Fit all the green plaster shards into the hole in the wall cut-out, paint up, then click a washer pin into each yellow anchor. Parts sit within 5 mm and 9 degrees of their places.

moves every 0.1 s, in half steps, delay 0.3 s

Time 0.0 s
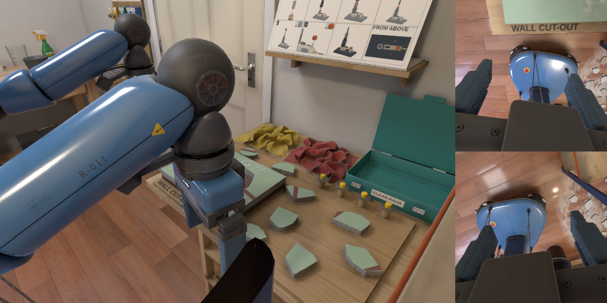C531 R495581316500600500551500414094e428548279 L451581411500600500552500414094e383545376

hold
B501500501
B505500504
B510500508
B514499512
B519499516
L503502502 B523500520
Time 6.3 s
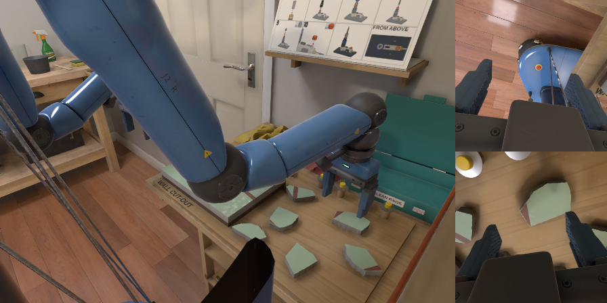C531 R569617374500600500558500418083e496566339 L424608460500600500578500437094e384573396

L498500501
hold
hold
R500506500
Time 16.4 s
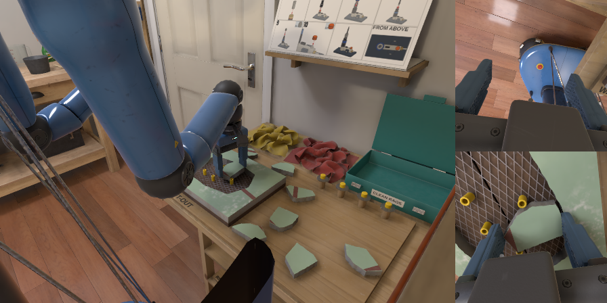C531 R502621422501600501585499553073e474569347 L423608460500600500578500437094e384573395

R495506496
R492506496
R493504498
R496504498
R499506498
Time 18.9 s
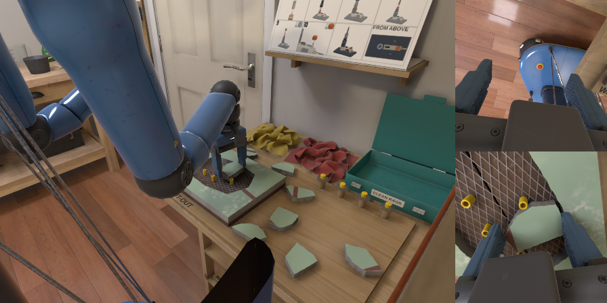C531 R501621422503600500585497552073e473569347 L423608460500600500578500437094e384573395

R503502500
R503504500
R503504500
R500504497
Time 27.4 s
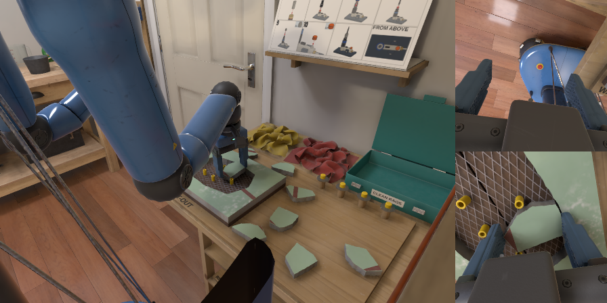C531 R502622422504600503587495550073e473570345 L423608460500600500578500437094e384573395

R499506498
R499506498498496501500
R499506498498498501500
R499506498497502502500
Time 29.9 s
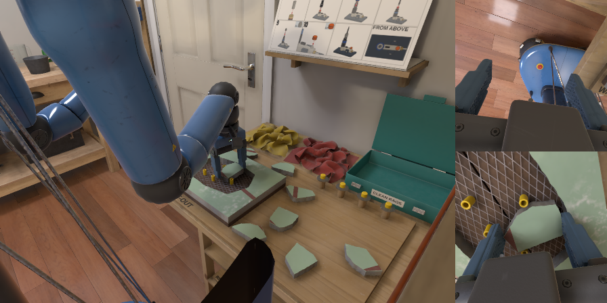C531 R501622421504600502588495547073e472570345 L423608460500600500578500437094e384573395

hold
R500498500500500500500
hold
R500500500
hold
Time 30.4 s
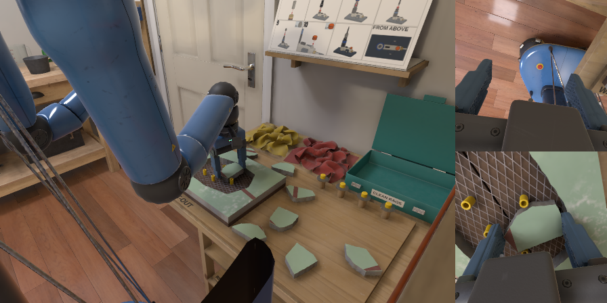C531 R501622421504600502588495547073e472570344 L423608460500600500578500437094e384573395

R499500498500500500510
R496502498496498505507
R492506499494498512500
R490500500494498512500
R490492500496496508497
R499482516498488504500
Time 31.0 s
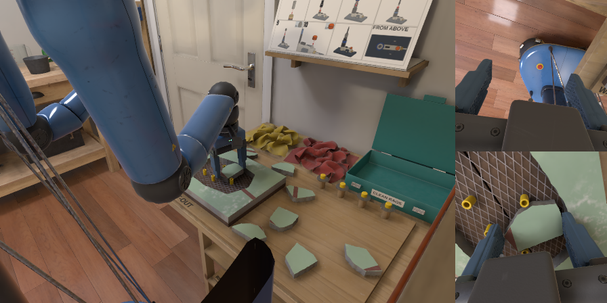C531 R501622421504600502588496547081e473570345 L423608460500600500578500437094e384573395

R513474535498480501491
R528482559498466501500
R541494584500452500493
R547500599500444500500
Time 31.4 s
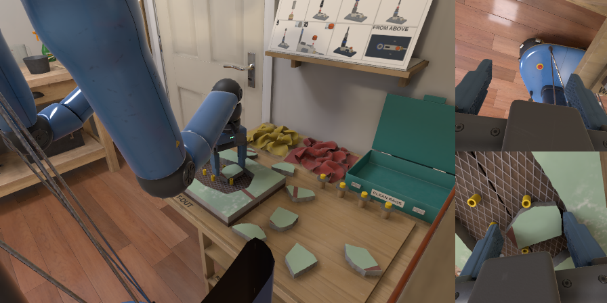C531 R500620423499600499586501551078e474569348 L423608460500600500578500437094e384573395

R549500601500442500500
R541502587501450502500
R531508566503460500500
R519514540502476499500
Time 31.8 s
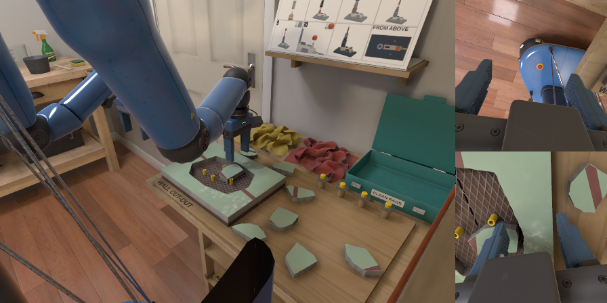C531 R508618440499600498564502577062e481560366 L423608460500600500578500437094e384573395

R507516517502490499500
R501512504502496499500
hold
R500500500
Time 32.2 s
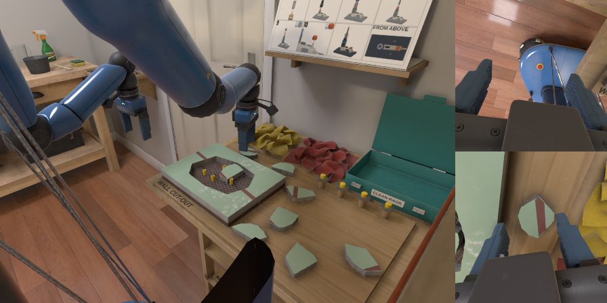C531 R516620455499600498538503592062e488547383 L423608460500600500578500437094e384573395

hold
hold
R503504500
R503510500
R503516500
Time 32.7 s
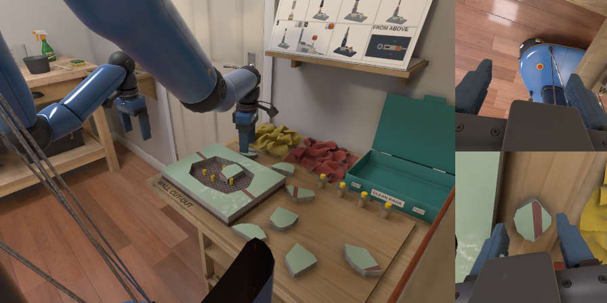C531 R516621456499600498536502593062e488546384 L423608460500600500578500437094e384573395

R503522500
R503522500
R500516500500502500481
hold
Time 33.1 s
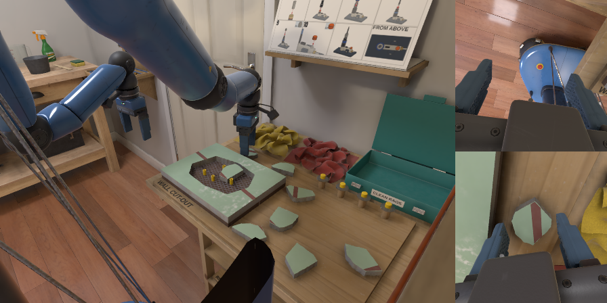C531 R516624456499600498536502593062e489545385 L423608460500600500578500437094e384573395

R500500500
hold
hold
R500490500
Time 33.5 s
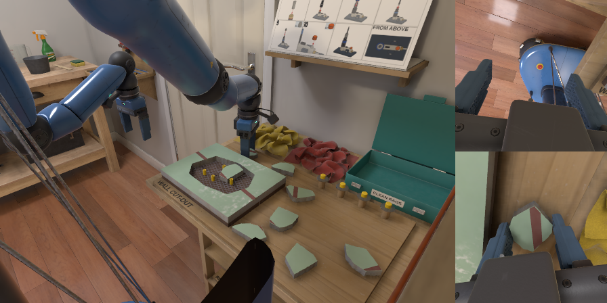C531 R517627456499600498537502593051e489543386 L423608460500600500578500437094e384573395

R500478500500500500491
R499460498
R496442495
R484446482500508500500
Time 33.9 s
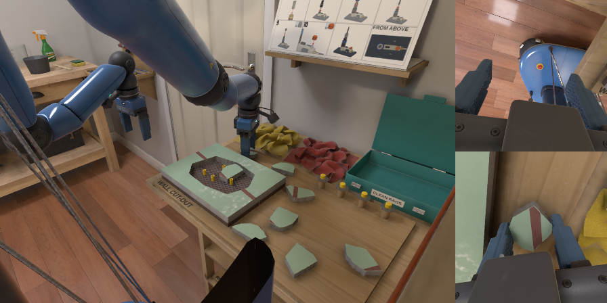C531 R517625456499600498537502593050e489543386 L423608460500600500578500437094e384573395

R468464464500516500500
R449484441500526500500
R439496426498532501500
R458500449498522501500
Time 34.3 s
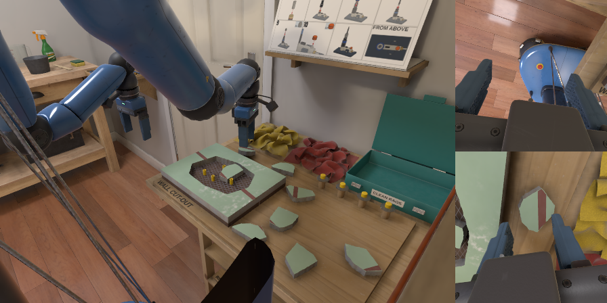C531 R514615453499600499541501591043e487549381 L423608460500600500578500437094e384573395

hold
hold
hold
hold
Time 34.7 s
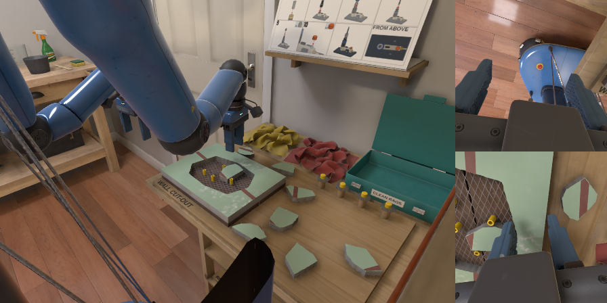C531 R505613442499600499556501583041e480560367 L423608460500600500578500437094e384573395

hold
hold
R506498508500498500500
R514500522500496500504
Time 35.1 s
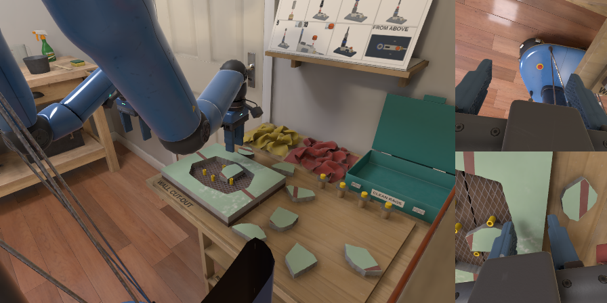C531 R505614442499600498556502583041e480560367 L423608460500600500578500437094e384573395

R526500543500494500500
R537500557500492500514
R536502556500492500500
R527504544500494500508
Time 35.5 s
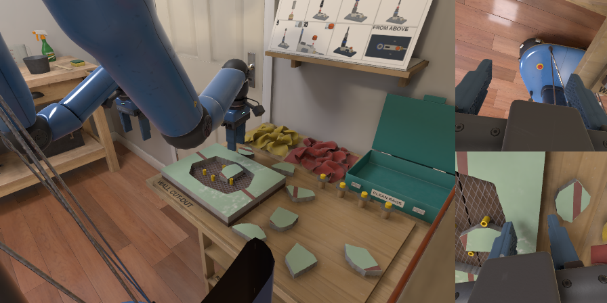C531 R507613445499600498554502584041e481558369 L423608460500600500578500437094e384573395

R517504527502496499500
R508504511
hold
R500500500
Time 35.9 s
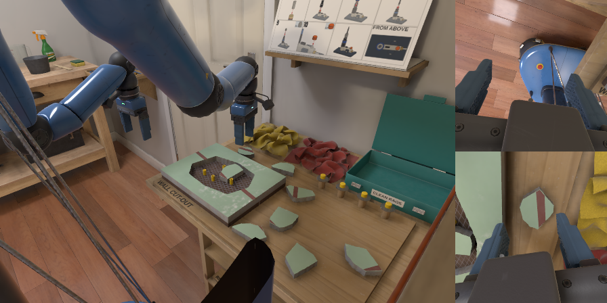C531 R514614457499600498550503587062e487548382 L423608460500600500578500437094e384573395

hold
hold
R500506500
R500512500
R500524500
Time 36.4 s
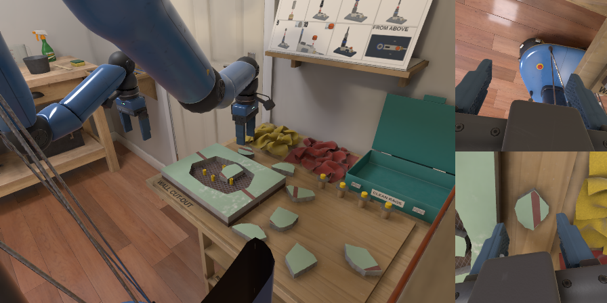C531 R515615457499600499550502587062e487546384 L423608460500600500578500437094e384573395

R500534500
R500538500
R500534500
R500526500
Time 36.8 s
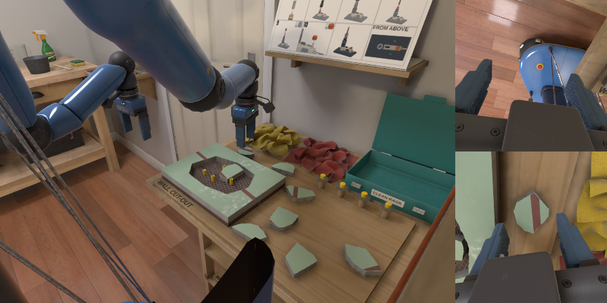C531 R515618457499600499550502587062e488545384 L423608460500600500578500437094e384573395

R500516500500500500481
R500506500
hold
hold
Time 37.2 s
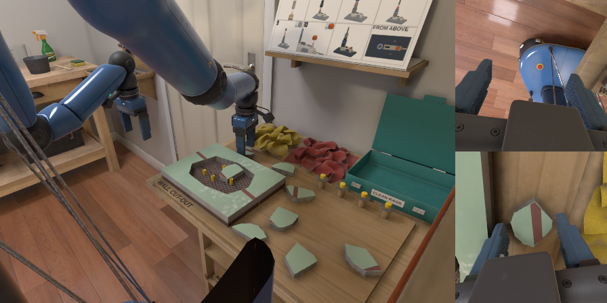C531 R515626457499600498550502587062e489542387 L423608460500600500578500437094e384573395

hold
hold
R500498500
R500488500500500500491
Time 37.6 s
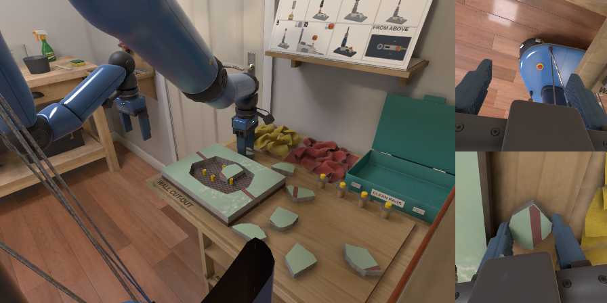C531 R515627457499600499550502587051e489542387 L423608460500600500578500437094e384573395

R500474500
R499454498
R495442494500502500500
R483450477500508500500
R468466456500512500500
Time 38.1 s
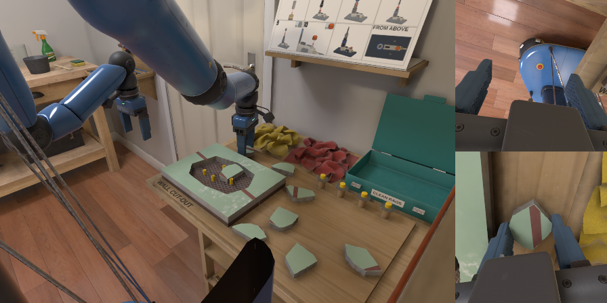C531 R515624457499600499550502587050e488543386 L423608460500600500578500437094e384573395

R449484433498520501500
R435496414498526501500
R429502403498528501500
R430502405498528501500
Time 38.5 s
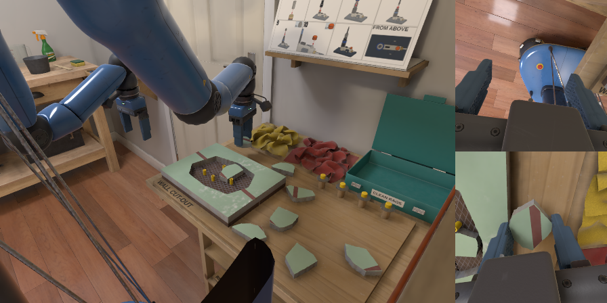C531 R511613452499600499554501584050e484552377 L423608460500600500578500437094e384573395

R439508420498524501500
R456514440498518501500
R474518464500510500500
R489518485500504500500
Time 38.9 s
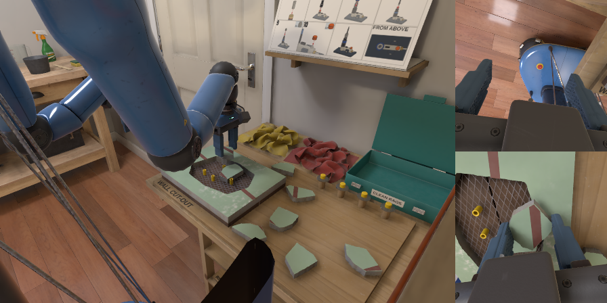C531 R496613433499600499570501571050e475566357 L423608460500600500578500437094e384573395

R495510496
hold
R500500500
hold
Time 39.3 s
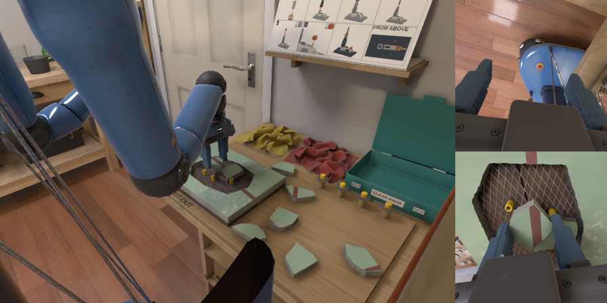C531 R490616424499600499576501565050e471569348 L423608460500600500578500437094e384573395

hold
R500502500
R500504500
R500508500
R500510500
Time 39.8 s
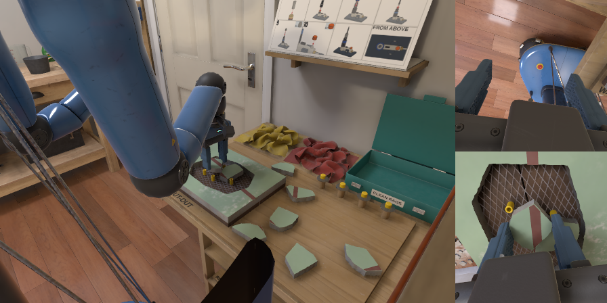C531 R490617424499600499576502565050e471569347 L423608460500600500578500437094e384573395

R502510499
R500498500
hold
hold
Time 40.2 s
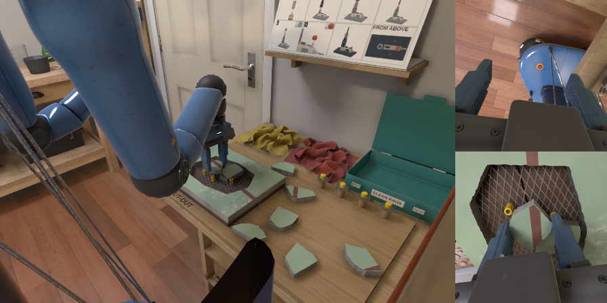C531 R490618424499600499576502565050e471569347 L423608460500600500578500437094e384573395

hold
hold
hold
R500500500
